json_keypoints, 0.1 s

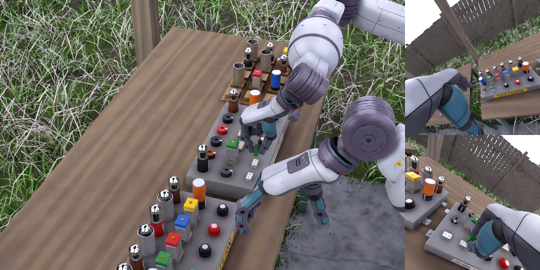R 803 9 86, 0 0 -100, 92 -39 0, 0, tips 21 44 153, 24 71 154, 9 56 79. L 799 496 308, 0 0 -100, -100 0 0, 119, tips 22 14 152, 30 -130 154, 6 -130 154. Base. Camera 935 1224 1062, 1 -79 -61, -100 0 -2
{"right": {"points": [803.0, 9.5, 206.0, 793.3, 13.0, 86.1, 811.7, 5.1, 86.0], "thumb": [21.2, 44.1, 152.6], "index": [24.3, 70.8, 154.3], "middle": [8.7, 55.8, 79.1]}, "left": {"points": [799.4, 495.9, 428.0, 729.8, 496.0, 308.0, 868.8, 496.0, 307.9], "thumb": [21.5, 13.7, 151.9], "index": [29.9, -129.6, 153.6], "middle": [5.8, -130.1, 154.5]}, "base": [0.0, 0.0, 0.000]}

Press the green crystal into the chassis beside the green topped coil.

{"right": {"points": [803.9, 14.0, 198.2, 794.6, 17.9, 78.2, 813.2, 9.9, 78.2], "thumb": [23.2, 56.9, 148.8], "index": [26.4, 57.6, 149.8], "middle": [8.7, 55.9, 79.2]}, "left": {"points": [799.0, 495.7, 427.9, 729.4, 495.8, 308.0, 868.4, 495.8, 307.9]}, "base": [0.0, -0.1, 0.000]}
